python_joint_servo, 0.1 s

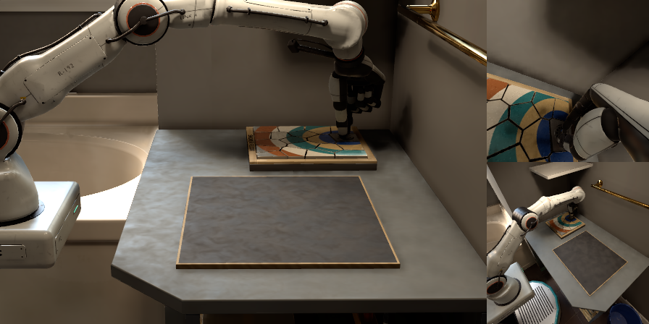R joints -11 49 50 14 73 -87, 787 269 53, 0 0 -100, 39 92 0, 1, tips 22 51 176, 23 81 178, 9 64 89, -15 61 79, -31 60 72. Torso joints 381. Base. Camera 520 -1418 535, 2 95 -32, 100 -2 0
arm.servo_j([-0.194, 0.861, 0.871, 0.242, 1.281, -1.525])
arm.gripper.move(0.001)
arm.move_thumb(0.022, 0.051, 0.176)
arm.move_index(0.023, 0.081, 0.178)
arm.move_middle(0.009, 0.064, 0.089)
arm.move_ring(-0.015, 0.061, 0.079)
arm.move_little(-0.031, 0.060, 0.072)
torso.move(0.381)
base.move(0.000, 0.000, 0.000)

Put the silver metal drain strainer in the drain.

arm.move_thumb(0.022, 0.050, 0.176)
arm.move_index(0.023, 0.082, 0.178)
arm.move_ring(-0.014, 0.060, 0.080)
